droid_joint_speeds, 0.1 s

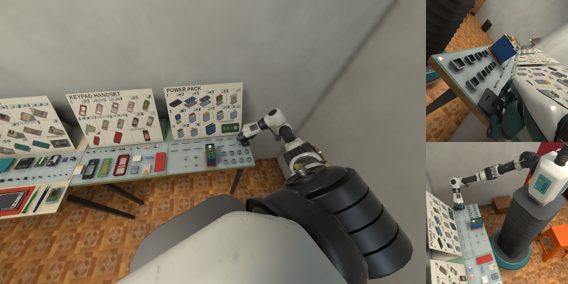R joints 17 44 38 -88 82 49, 411 -444 813, 25 9 -96, 20 97 14, 26, tips 16 19 106, 16 75 107, 6 43 69, -10 40 61, -21 40 56. Torso joints 414. Base. Head -29 54. Camera 59 -41 1506, 50 -28 -82, -48 -88 0

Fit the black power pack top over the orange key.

[-0.24, 0.06, 0.52, 0.08, -0.09, 0.42, 0.88, 0.000, 0.000, 0.000, 0.000, 0.000, 0.000, 0.000, 0.000, 0.000, 0.000, 0.000, 0.000, 0.000, 0.000, 0.000, 0.000, 0.000, 0.000, 0.00, 0.00, 0.00]
